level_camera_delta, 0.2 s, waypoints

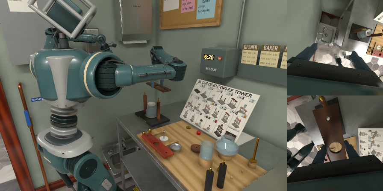R 79 303 1057, -1 100 0, 90 0 44, 57. L -237 217 1283, 29 95 8, 50 -8 -86, 110. Base. Camera 566, -1 33 94, 100 2 0

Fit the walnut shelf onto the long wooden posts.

R467525546500492500489 L500500500500500500500 B500500500
